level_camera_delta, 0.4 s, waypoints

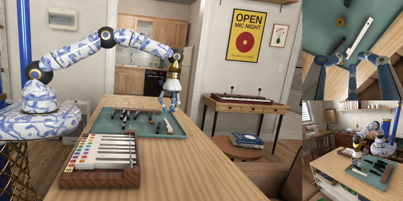R 113 241 945, -1 100 -2, 99 1 11, 29, tips 0 -23 146, 19 11 146, -19 11 147. Base. Camera 1209, 2 22 98, 100 -8 0

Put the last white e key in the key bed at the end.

R509545518501499499501i500500500m500500500 B500500500
